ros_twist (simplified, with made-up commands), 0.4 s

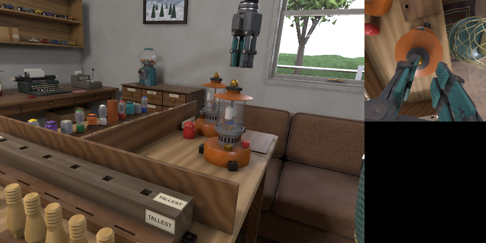R 579 -34 347, 0 2 -100, -96 26 0, 31. Camera 170 702 358, 64 -72 -27, -73 -68 5

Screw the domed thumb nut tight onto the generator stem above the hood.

twist: {linear: {x: -0.056, y: 0.003, z: 0.053}, angular: {x: 0.00, y: 0.00, z: 0.00}}
gripper: {position: 0.031}
